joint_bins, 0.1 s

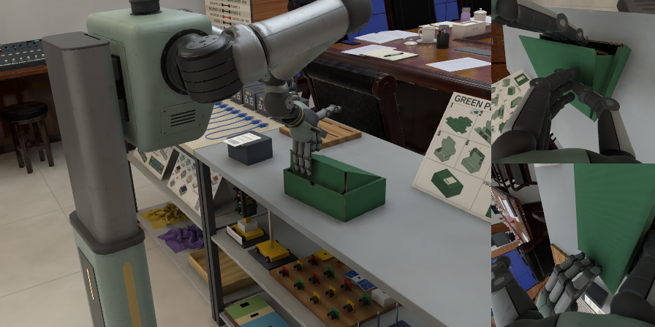R joints 104 4 -124 117 -64 -49 16, 540 7 166, 72 13 -68, -68 -5 -73, 126, tips 0 -102 125, 23 100 130, 0 101 129, -23 102 129. L joints 89 42 -111 96 -34 25 68, 530 57 138, -8 -68 -73, -16 73 -67, 0, tips 0 6 144, 23 -2 146, 0 -7 148, -23 -3 146. Torso joints 785. Base. Camera -419 -1166 738, 47 79 -38, 84 -53 -7

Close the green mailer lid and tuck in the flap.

128 128 128 128 128 128 128 255 128 128 128 128 129 128 128 128 128 128 128 128 128 128 128 128 128 128 128 0 128 128 128 128 128 128 128 128 128 128 128 128 128 128 128 128
